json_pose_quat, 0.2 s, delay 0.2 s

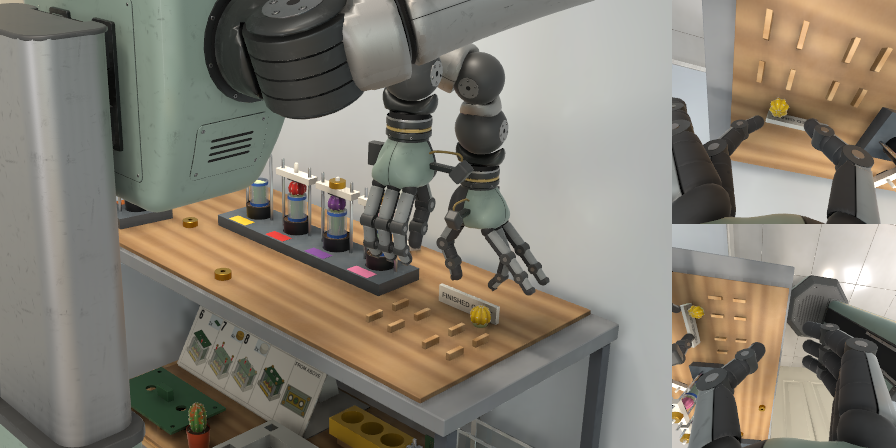R 339 -133 1058, -4 -1 -100, -98 -21 4, 44, tips 0 -32 145, 23 29 146, 0 30 147, -23 29 146. L 548 -92 935, -1 -3 -100, -17 98 -2, 47, tips 0 33 145, 23 -102 129, 0 -31 147, -23 -102 129. Base. Camera -599 -998 1578, 64 68 -36, 73 -68 1
{"right": {"position": [0.339, -0.133, 1.058], "rotation": [0.017, 0.777, -0.629, -0.010], "gripper": 0.044, "thumb": [0.000, -0.032, 0.145], "index": [0.023, 0.029, 0.146], "middle": [0.000, 0.030, 0.147], "ring": [-0.023, 0.029, 0.146]}, "left": {"position": [0.548, -0.092, 0.935], "rotation": [0.004, 0.086, -0.996, 0.013], "gripper": 0.047, "thumb": [0.000, 0.033, 0.145], "index": [0.023, -0.102, 0.129], "middle": [0.000, -0.031, 0.147], "ring": [-0.023, -0.102, 0.129]}, "base": [0.000, 0.000, 0.000]}

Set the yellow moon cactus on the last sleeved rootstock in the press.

{"right": {"position": [0.338, -0.132, 1.059], "middle": [0.000, 0.030, 0.146]}, "left": {"position": [0.557, -0.100, 0.908], "rotation": [-0.001, 0.087, -0.996, 0.016]}}
